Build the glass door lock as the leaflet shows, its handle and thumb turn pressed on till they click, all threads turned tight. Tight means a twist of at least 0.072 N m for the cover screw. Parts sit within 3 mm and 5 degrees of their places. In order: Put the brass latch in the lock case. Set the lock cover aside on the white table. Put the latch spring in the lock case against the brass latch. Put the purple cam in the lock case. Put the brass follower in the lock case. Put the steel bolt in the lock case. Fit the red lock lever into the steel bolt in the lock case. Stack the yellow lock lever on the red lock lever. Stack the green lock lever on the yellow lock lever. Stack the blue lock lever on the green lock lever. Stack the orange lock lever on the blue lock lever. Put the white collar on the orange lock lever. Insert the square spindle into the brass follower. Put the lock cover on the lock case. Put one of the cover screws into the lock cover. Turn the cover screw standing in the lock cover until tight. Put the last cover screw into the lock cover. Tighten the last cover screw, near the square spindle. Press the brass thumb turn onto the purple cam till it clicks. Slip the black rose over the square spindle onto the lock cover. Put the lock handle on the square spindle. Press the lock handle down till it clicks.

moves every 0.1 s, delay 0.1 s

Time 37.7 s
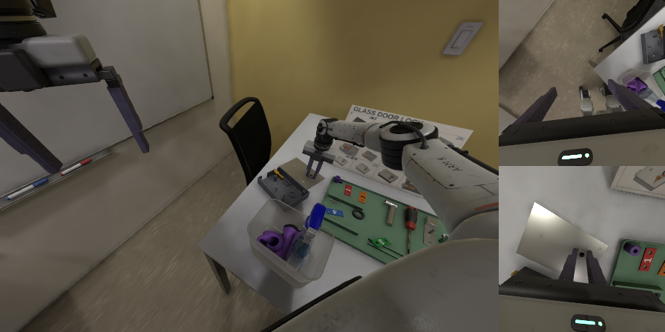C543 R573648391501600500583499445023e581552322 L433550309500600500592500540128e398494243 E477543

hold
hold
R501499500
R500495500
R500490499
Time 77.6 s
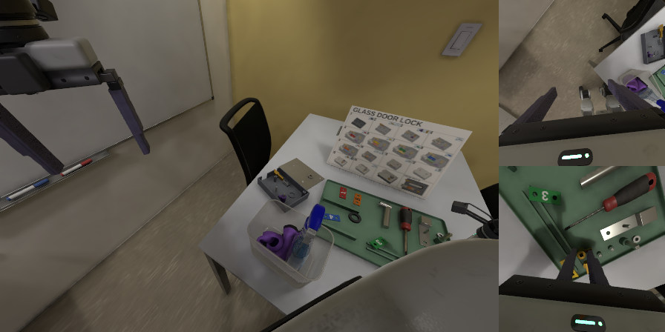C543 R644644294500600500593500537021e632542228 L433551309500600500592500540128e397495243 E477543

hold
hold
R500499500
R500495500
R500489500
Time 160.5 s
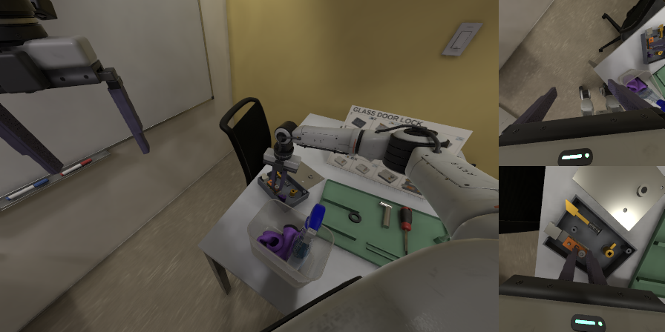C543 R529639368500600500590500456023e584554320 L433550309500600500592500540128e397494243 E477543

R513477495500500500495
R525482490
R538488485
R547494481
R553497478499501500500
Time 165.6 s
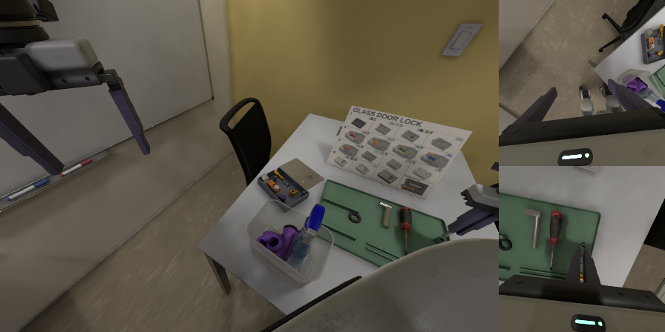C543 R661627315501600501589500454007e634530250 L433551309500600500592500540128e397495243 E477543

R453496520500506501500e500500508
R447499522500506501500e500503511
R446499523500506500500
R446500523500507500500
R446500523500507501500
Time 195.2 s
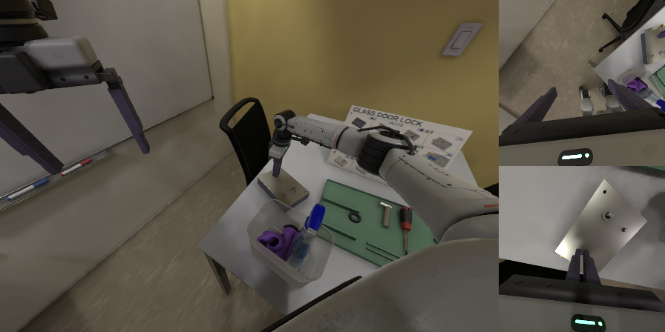C543 R529637383500600500453500412008e573558323 L433551309500600500592500540128e397495243 E477543

hold
hold
hold
R500500500500488500500
R500500500500466500500
R500500500500450500500
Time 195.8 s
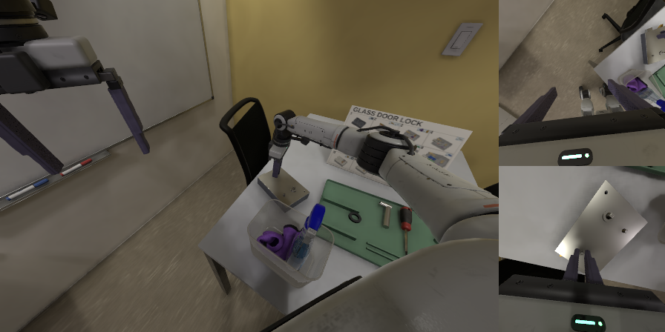C543 R529637383500600500459500409014e573557323 L433551309500600500592500540128e397495243 E477543

R500500500501445500500
R500500500501445500500
R500500500500445500500
R500500500500444500500
R500500500500444500500
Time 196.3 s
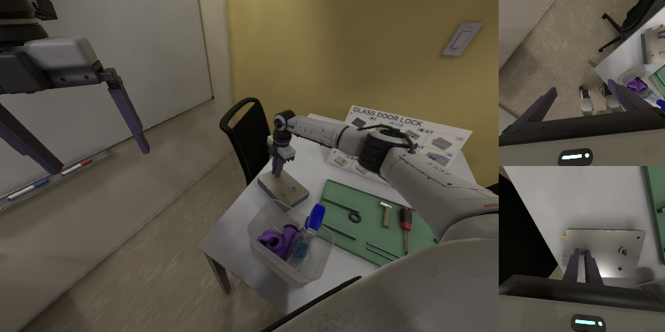C543 R529637383500600500554500416014e573557323 L433550309500600500592500540128e397495243 E477543

R500500500500445500500
R500500500500445500500
R500500500501444501500
R500500500501444501500
R500500500500445500500
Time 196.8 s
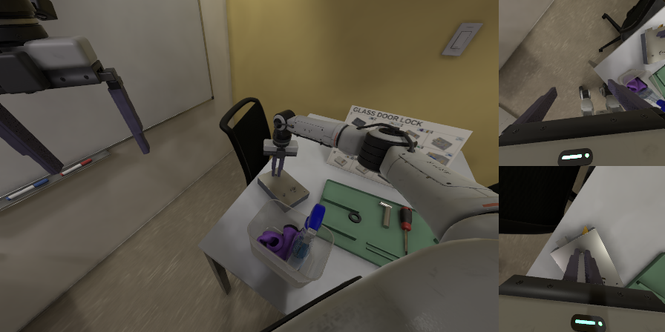C543 R529637383500600500600500504014e573556323 L433551309500600500592500540128e397495243 E477543

R500500500500445500500
R500500500500444500500
R500500500501444500500
R500500500501445500500
R501500500500445500500
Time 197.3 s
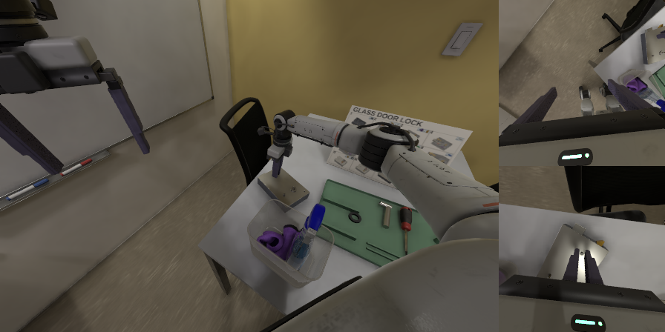C543 R529637383500600500547500588014e573555324 L433551309500600500592500540128e397495243 E477543

R500500500500445500500
R500500500500445500500
R500500500500444500500
R500500500500444500500
R500500500500445500500
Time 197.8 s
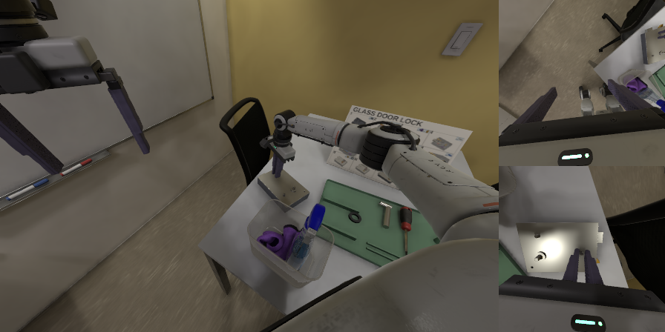C543 R529637383500600500448500585014e573555324 L433551309500600500592500540128e397495243 E477543

R500500500500445500500
R500500500500444500500
R500500500500444500500
R500500500501457500486
R500500500501479500500
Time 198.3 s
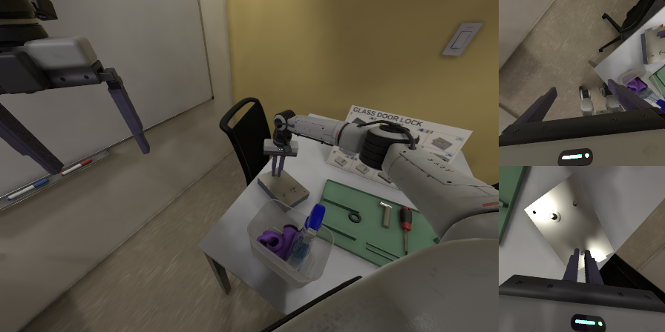C543 R529637383500600499400500498014e573554324 L433551309500600500592500540128e397495243 E477543

R500500500500495500500
hold
hold
hold
R500500500500512500500
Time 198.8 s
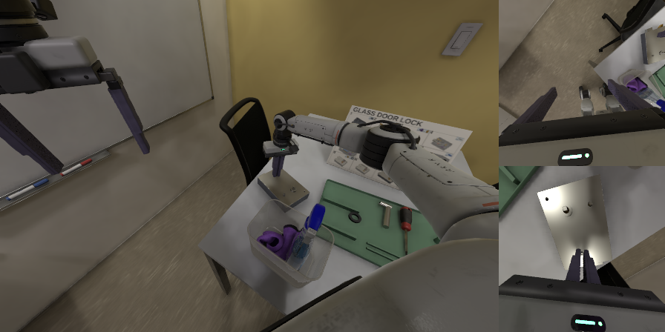C543 R529637383500600500402500480007e573554324 L433551309500600500592500540128e397495243 E477543

R500500500500534500500
R500500500500550500500
R500500500500555500500
R500500500499556500500
R500500500499556500500
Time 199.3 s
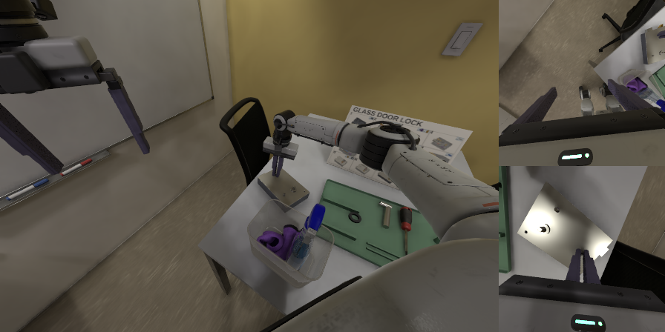C543 R529637383500600500415500552007e573555324 L433551309500600500592500540128e397495243 E477543

R500500500500555500500
R500500500500555500500e501499500
R500500500500555500500
R500500500500555500500
R500500500500556500500
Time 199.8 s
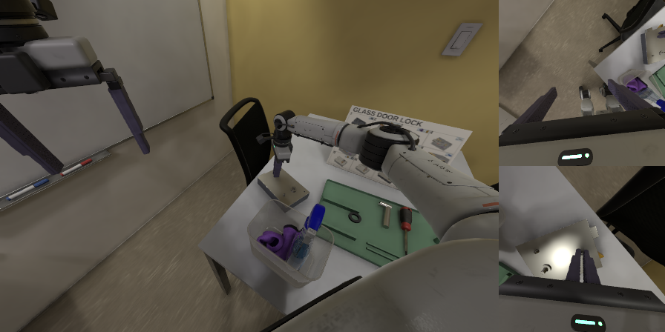C543 R529637383500600500501500600007e573555324 L433551309500600500592500540128e397495243 E477543

R500500500500556500500
R500500500499555500500
R500500500499555500500
R500500500500556500500
R500500500500556500500
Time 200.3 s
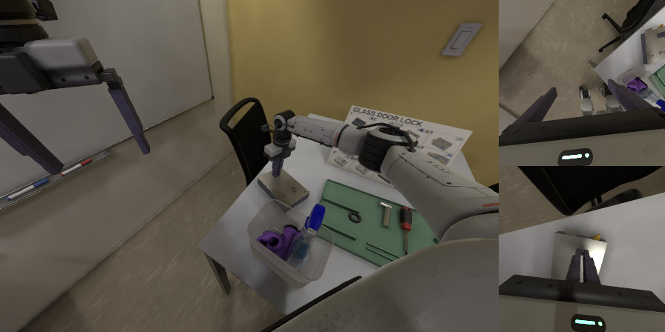C543 R529637383500600500587500550007e573556324 L433551309500600500592500540128e397495243 E477543

R500500500500555500500
R500500500499555500500
R500500500499556500500
R500500500500556500500
R500500500500555500500
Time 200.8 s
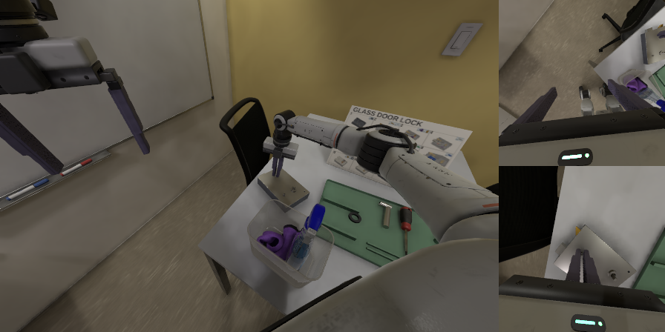C543 R529637383500600500586500450007e572557323 L433551309500600500592500540128e397495243 E477543

R500500500500555500500
R500500500500556500500e500499501
R500500500500556500500
R500500500499555500500
R500500500499555500500
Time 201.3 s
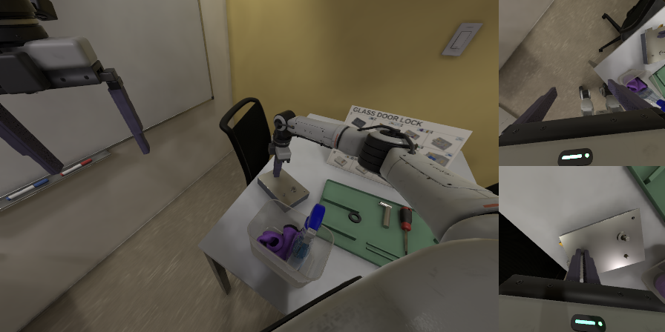C543 R529637383500600500501500400007e573557323 L433551309500600500592500540128e397495243 E477543

R500500500500543500500
R500500500500521500500
hold
hold
R500500500500500500510
R500500500500500500506
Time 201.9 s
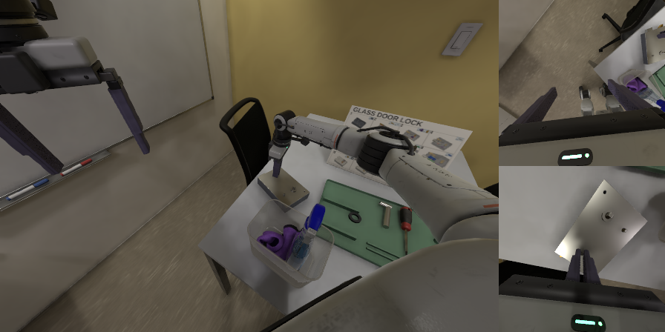C543 R529637383500600500453500412008e573558323 L433551309500600500592500540128e397495243 E477543

hold
hold
hold
hold
R500500500500496500500
R499500500500477500500
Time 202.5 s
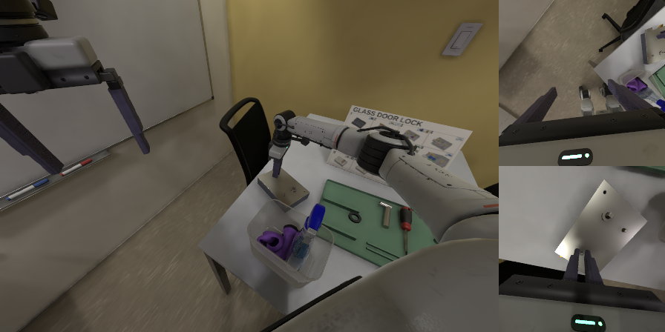C543 R529637383500600500453500412014e573558323 L433551309500600500592500540128e397495243 E477543

R499500500500456500500
R500500500500447500500
R500500500501445500500
R500500500501444501500
R500500500500444500500
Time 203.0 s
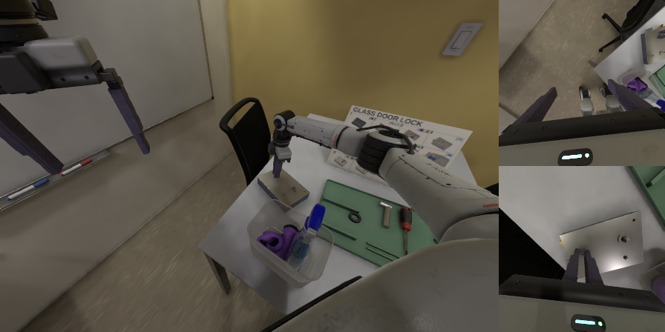C543 R529637383500600500526500403014e573557323 L433551309500600500592500540128e397495243 E477543

R501500500500445500500
R500500500500445500500
R500500500501445500500
R500500500501444500500
R500500500500444500500
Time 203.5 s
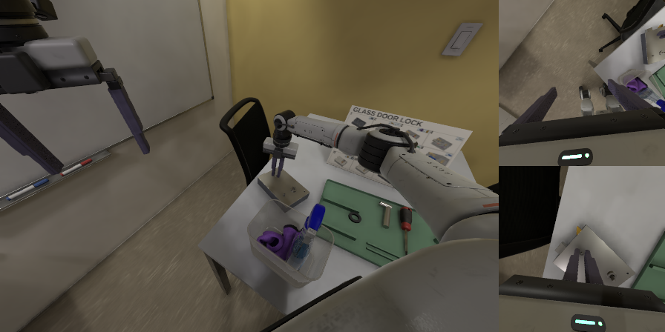C543 R529637383500600500596500473014e573556323 L433551309500600500592500540128e397495243 E477543

R500500500500445500500
R500500500500445500500
R500500500500445500500
R499500500500444501500
R500500500500444501500
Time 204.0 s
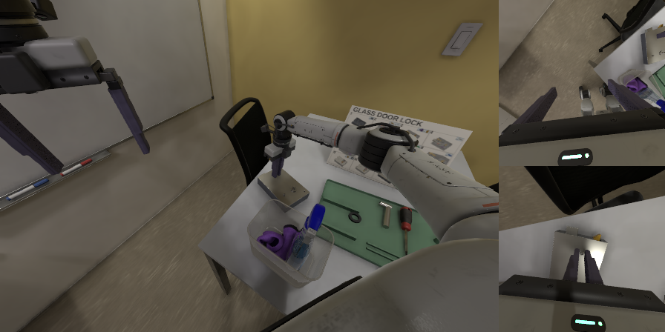C543 R529637383500600500572500569014e573556324 L433551309500600500592500540128e397495243 E477543

R501500501501445500500
R500500500501445500500
R500500500500444500500
R500500500500444500500
R500500500500445500500
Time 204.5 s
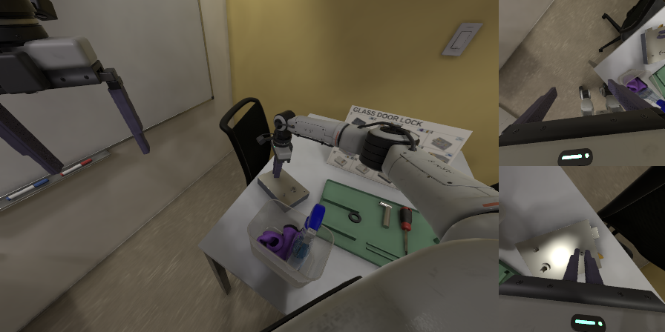C543 R529637383500600500476500597014e573555324 L433551309500600500592500540128e397495243 E477543

R500500499500445500500
R500500500500445500500
R500500500501444500500
R500500500501444500500
R500500500500448500486
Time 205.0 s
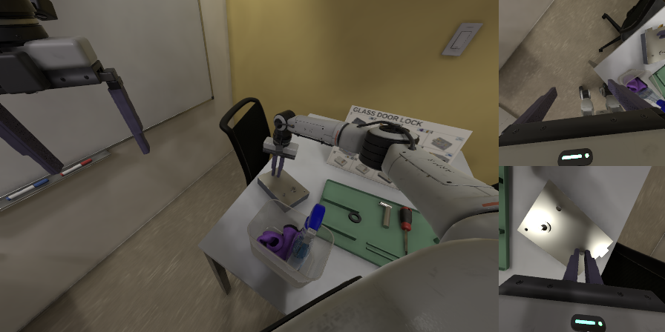C543 R529637383500600500404500529014e573554324 L433551309500600500592500540128e397495243 E477543

R500500500500468500500
R500500500500489500500
hold
R500500500500504500500
R500500500500523500500
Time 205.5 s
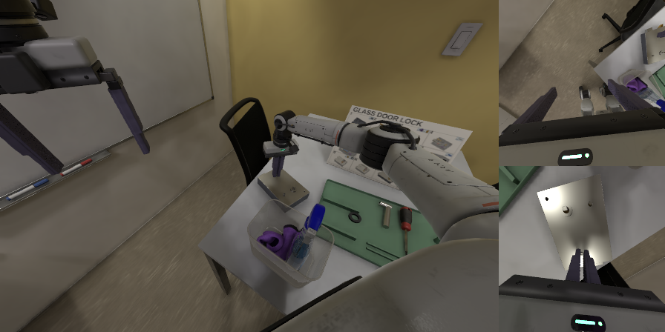C543 R529637383500600500402500480007e573554324 L433551309500600500592500540128e397495243 E477543

R500500500500544500500
R500500500499554500500
R500500500499555500500
R500500500500555500500
R500500500500555500500
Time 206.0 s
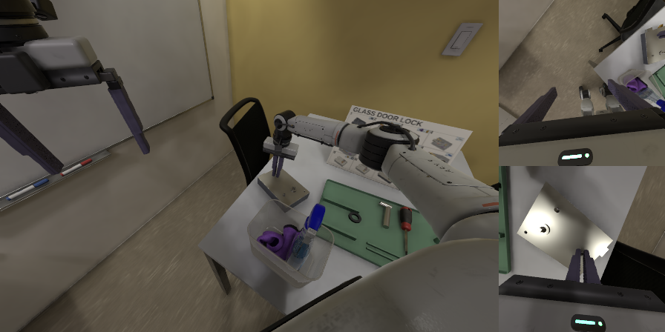C543 R529637383500600500415500552007e573555324 L433551309500600500592500540128e397495243 E477543

R500500500499556500500
R500500500499556500500e499497501
R500500500500555500500
R500500500500555500500
R500500500499556500500
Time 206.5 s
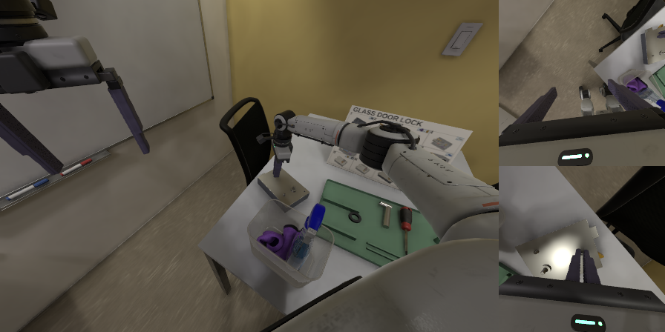C543 R529637383499600500501500600007e573554324 L433550309500600500592500540128e397495243 E477543

R500500500499556500500
R500500500500555500500
R500500500500555499500
R500501500499556500500
R500501500499556500500
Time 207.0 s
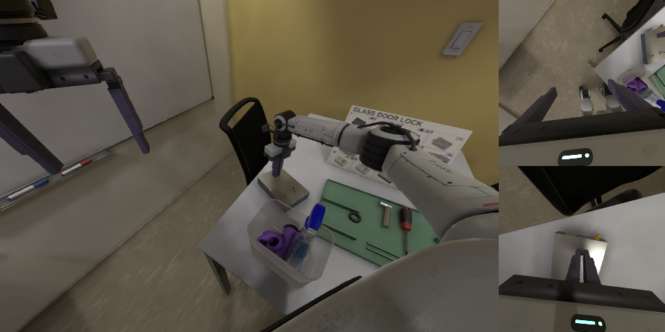C543 R529637383500600500587500549007e573555324 L433550309500600500592500540128e397494243 E477543

R500501500500555500500
R500501500500555500500
R500501500500555500500
R500501500499556500500
R500501500499556500500
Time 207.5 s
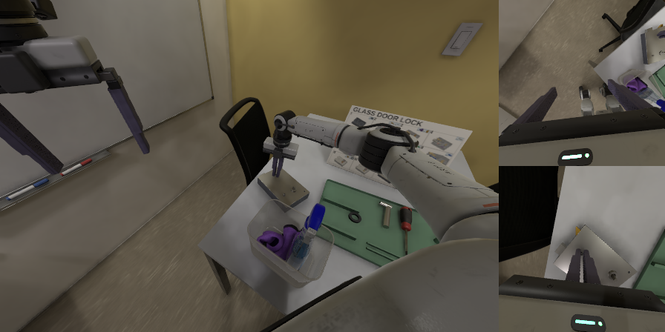C543 R529637383500600500587500450007e573556323 L433550309500600500592500540128e397494243 E477543

R500501500499555500500
R500501500500555500500
R500501500500556500500
R500501500499556500500
R500501500499551500500
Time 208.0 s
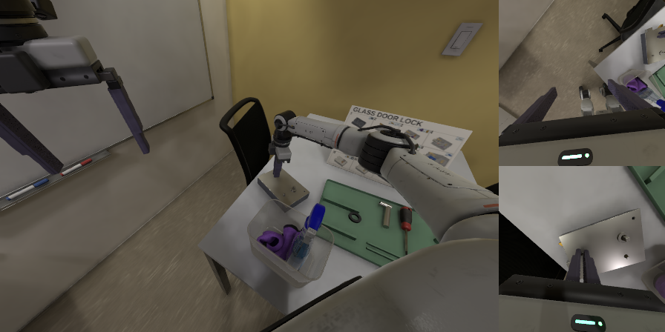C543 R529637383499600500501500400007e573557323 L433550309500600500592500540128e397495243 E477543

R499501500499532500500
R499501500500512500500
hold
hold
R500501500500499500510
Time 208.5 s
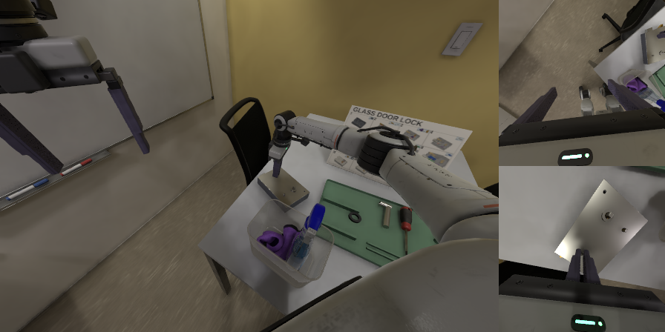C543 R529637383500600500453500412007e573558323 L433550309500600500592500540128e397495243 E477543

R500501500500499500506
hold
hold
R500500500500496500500
R500499500500477500500
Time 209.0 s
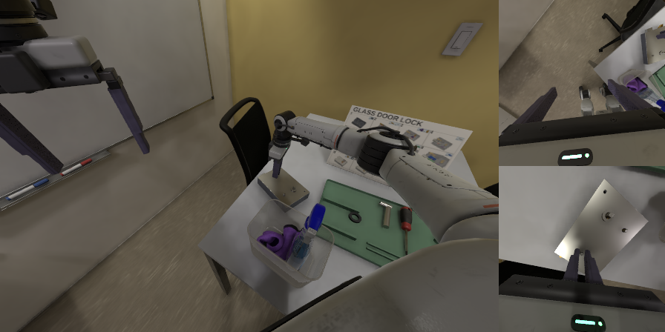C543 R529638383500600500453500412013e573558323 L433550309500600500592500540128e397494243 E477543

R500499500500456500500
R500500501500447500500
R499500501500445500500
R499500500501444500500
R500500500501444500500
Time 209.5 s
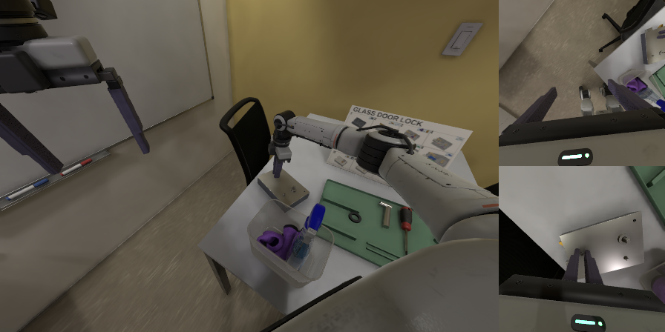C543 R529637383500600499526499403013e572557323 L433550309500600500592500540128e397494243 E477543

R501500500500445500500
R500500500500445500500
R500500500500445500500
R500500500500445500500
R500500500500444501500
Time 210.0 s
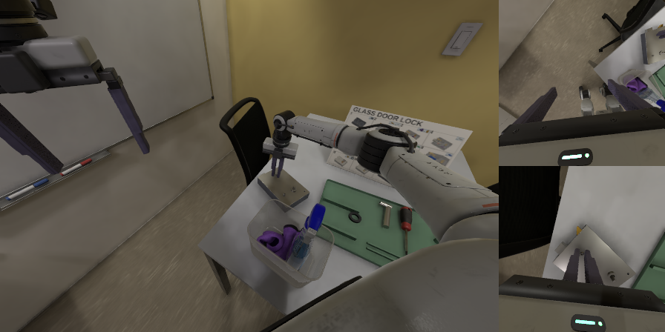C543 R529637383500600500596500473013e572556323 L433550309500600500592500540128e397494243 E477543

R500499500500444501500
R500499500501445500500
R500500500501445500500
R500500500500444500500
R500500500500444500500
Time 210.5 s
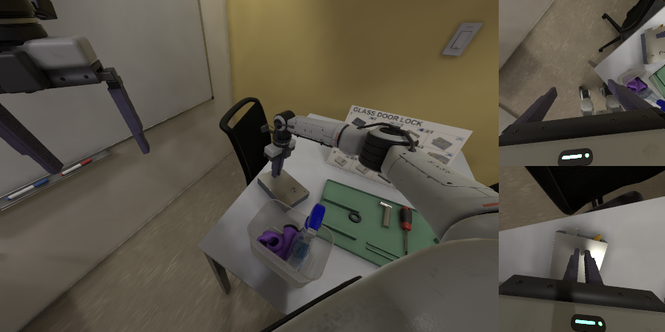C543 R529637383500600500572500569013e573556324 L433550309500600500592500540128e397494243 E477543

R500500500500445500500
R500500500500445500500
R500500500500445500500
R500500500500444500500
R500500500500444500500
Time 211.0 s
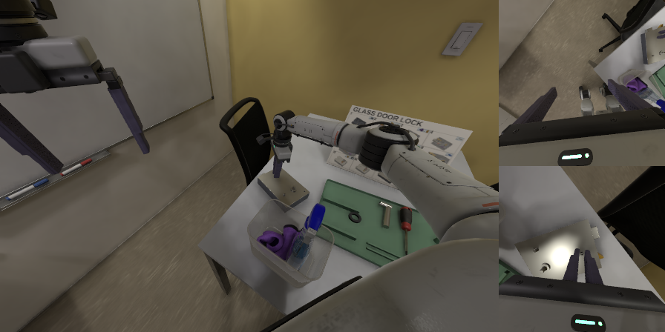C543 R529637383500600500477500597013e573555324 L433550309500600500592500540128e397494243 E477543

R500500500500445500500
R500500500500445500500
R500500500500444500500
R500500500500444500500
R500500500500449501487
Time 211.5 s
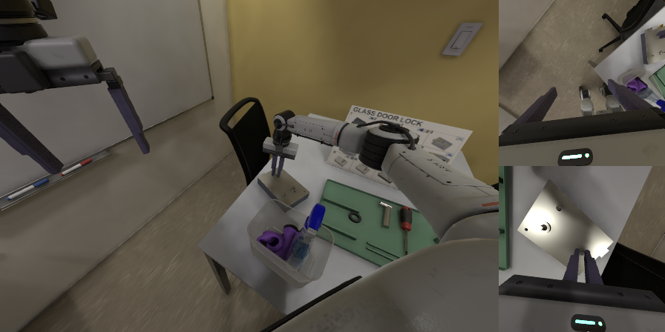C543 R529637383500600500404500529013e573554324 L433550309500600500592500540128e397494243 E477543

R500499500500468500500
R500500500500488500500
hold
R500500500
hold
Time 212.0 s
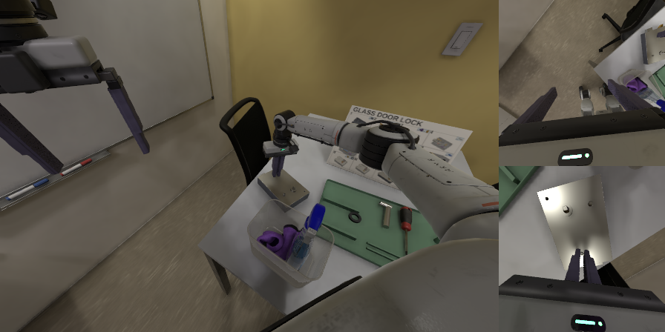C543 R529637383500600500402500480008e573554324 L433550309500600500592500540128e397494243 E477543

R500500500500504500500
R500500500500523500500
R500500500500544500500
R500500500500554500500
R500500500500555500500
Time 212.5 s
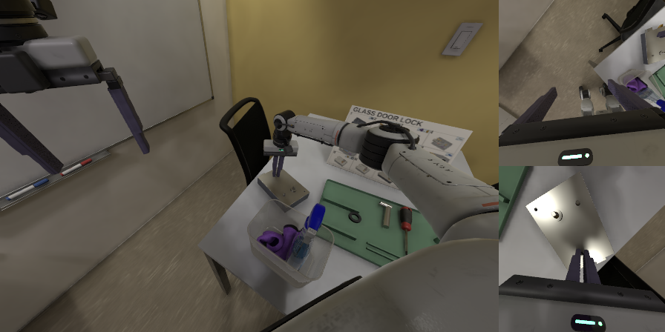C543 R529637383500600500401500513007e573554324 L433550309500600500592500540128e397494243 E477543

R500500500500555500500
R500500500500556500500
R500500500499556500500e499498500
R500500500499555500500
R500500500500555500500
